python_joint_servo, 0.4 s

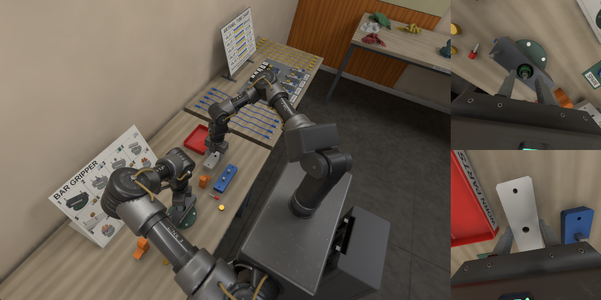R joints 95 45 -125 102 -58 -3 -127, 489 -357 837, 0 0 -100, -100 -4 0, 52. L joints 102 -5 -116 98 -62 8 45, 449 -15 911, 0 0 -100, 53 -85 0, 40. Torso joints 753. Base. Camera 103 384 1886, 27 -59 -76, -86 -50 9
right.servo_j([1.659, 0.778, -2.181, 1.777, -1.020, -0.045, -2.211])
right.gripper.move(0.052)
left.servo_j([1.777, -0.096, -2.028, 1.713, -1.074, 0.141, 0.782])
left.gripper.move(0.040)
torso.move(0.753)
base.move(0.000, 0.000, 0.000)

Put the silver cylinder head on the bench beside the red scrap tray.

right.servo_j([1.641, 0.772, -2.181, 1.766, -1.009, -0.055, -2.214])
right.gripper.move(0.043)
left.servo_j([1.761, -0.095, -2.037, 1.708, -1.068, 0.126, 0.776])
